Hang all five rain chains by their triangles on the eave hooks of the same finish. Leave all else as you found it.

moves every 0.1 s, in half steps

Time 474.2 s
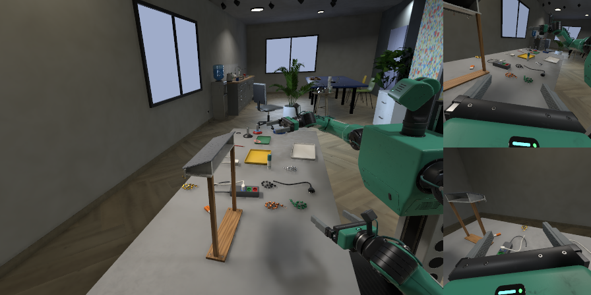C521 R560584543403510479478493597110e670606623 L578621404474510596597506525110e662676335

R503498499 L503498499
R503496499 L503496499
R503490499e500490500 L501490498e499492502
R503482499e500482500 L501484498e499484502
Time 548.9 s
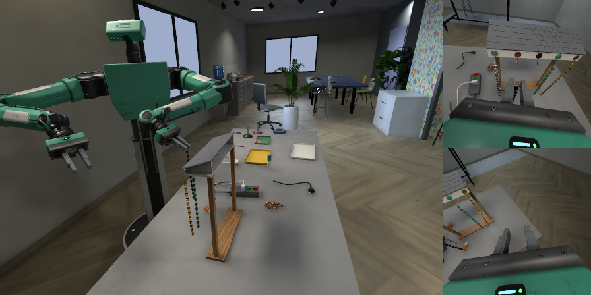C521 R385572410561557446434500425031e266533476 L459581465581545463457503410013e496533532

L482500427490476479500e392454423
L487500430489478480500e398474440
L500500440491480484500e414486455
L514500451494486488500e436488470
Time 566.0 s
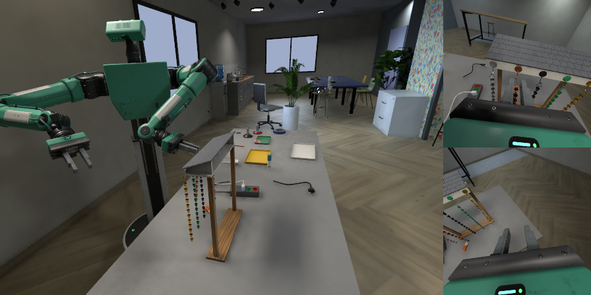C521 R385572410561557446434500425031e266533476 L471580461593528476475500403013e478509520

hold
hold
L502498504
hold
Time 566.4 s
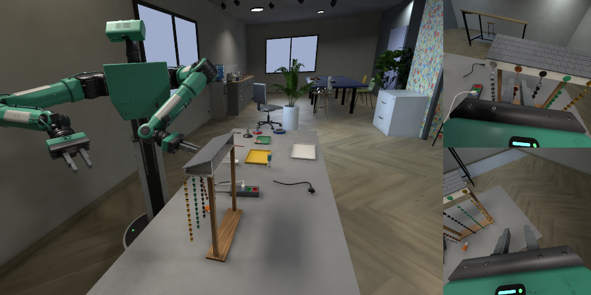C521 R385572410561557446434500425031e266533476 L471580461593528476475500403013e478509520

hold
hold
L508498503
L516498501
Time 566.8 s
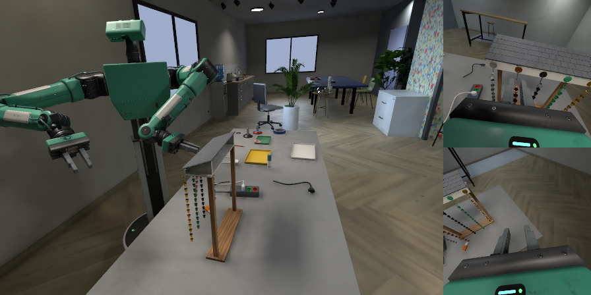C521 R385572410561557446434500425031e266533476 L472580461593528476475500403013e478508521

L523498499
L524496497
L521496498
L517498500
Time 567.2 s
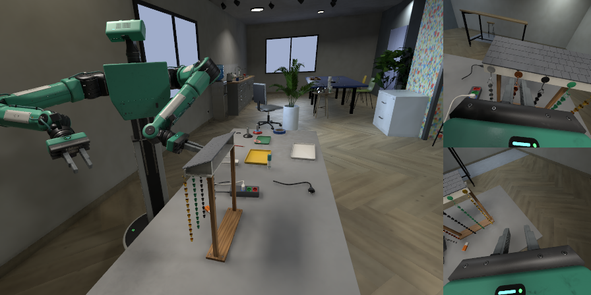C521 R386572410561557446434500425031e266533476 L476580460593528476475500403013e481508522

L512500501
L506504502
L505508503
L505510503
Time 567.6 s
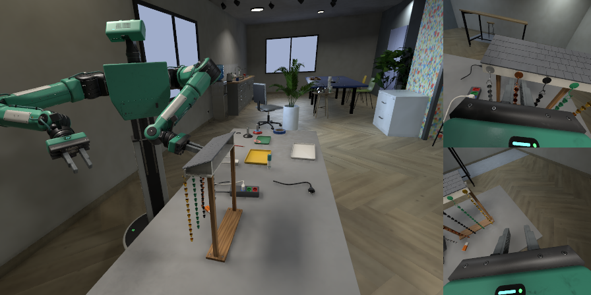C521 R385572410561557446434500425031e266533476 L478581459593528476475500403013e481509522

L505508503
L503506502
hold
L501500503
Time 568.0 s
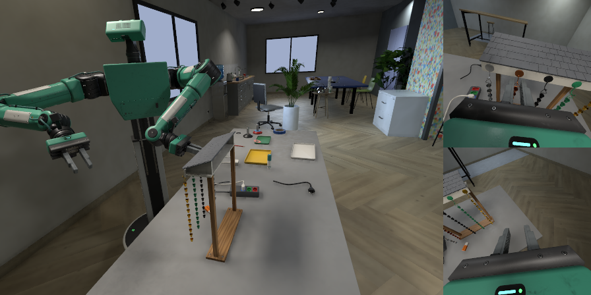C521 R385572410561557446434500425031e266533476 L478583459593528476475500403013e481510522

hold
hold
hold
L502498504500500500518
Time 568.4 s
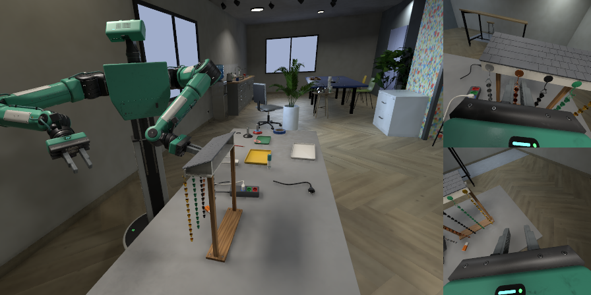C521 R385572410561557446434500425031e266533476 L478583459593528476475500403013e481510522

hold
hold
hold
L498498503
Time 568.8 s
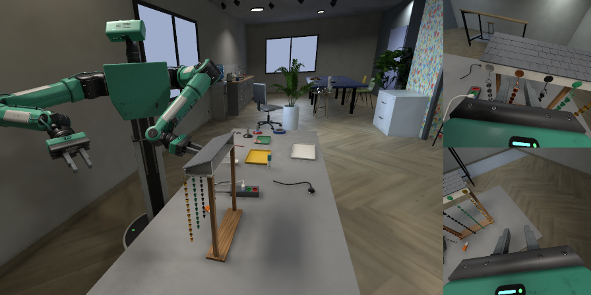C521 R385572410561557446434500425031e266533476 L478583459593528476475500403031e481510522

L491498506
L482498509
L470498511501500503500
L457496517501500506500
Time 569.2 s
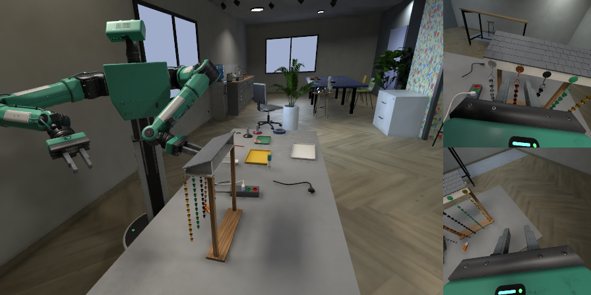C521 R385572410561557446434500425031e266533476 L473583461593529476475500403031e480510521

L441490522502500508500
L429486526504500515500
L420482528507500522500e483488493
L423480527507500525500e470464491
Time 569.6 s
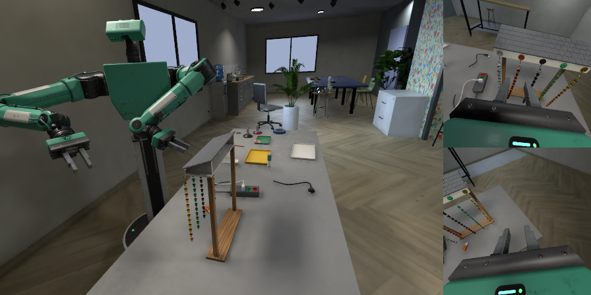C521 R385572410561557446434500425031e266533476 L459580465589539477475501403031e477509520

L433480524507498522500e467458492
L448484520505498518500e475468495
L465490512504500512500e481474496
L482494509503500507500e487484498
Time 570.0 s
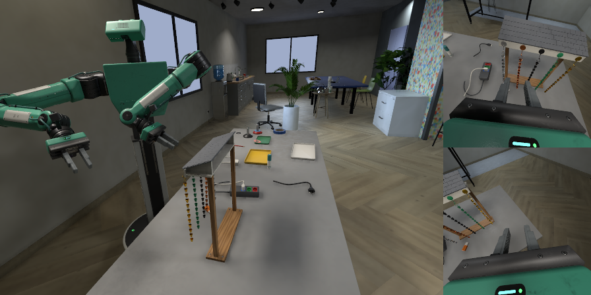C521 R385572410561557446434500425031e266533476 L447577469583552479475501403031e471500519

Le496496499
hold
hold
hold
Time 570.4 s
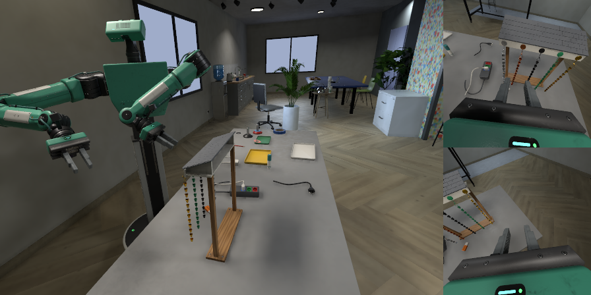C521 R385572410561557446434500425031e266533476 L446577469583552480475501403031e471500519

hold
hold
hold
hold
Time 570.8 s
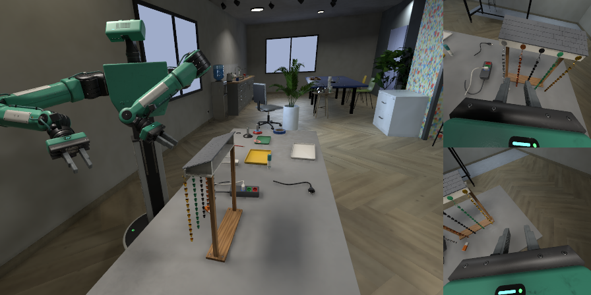C521 R385572410561557446434500425031e266533476 L446577469583552480475501403031e471500519

hold
hold
hold
hold
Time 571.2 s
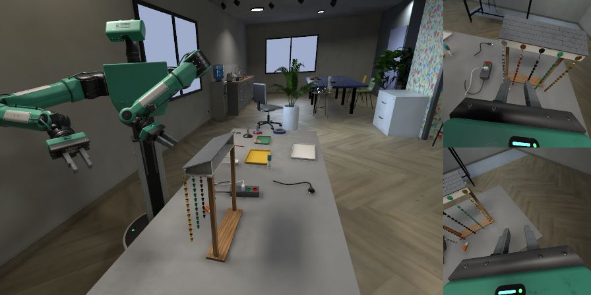C521 R385572410561557446434500425031e266533476 L446577469583552480475501403031e471500519

hold
hold
hold
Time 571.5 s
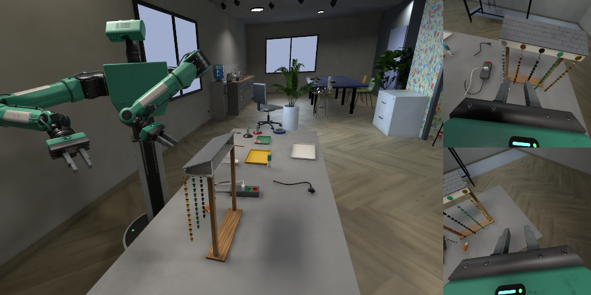C521 R385572410561557446434500425031e266533476 L446577469583552480475501403031e471500519

hold
hold
hold
hold
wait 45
done
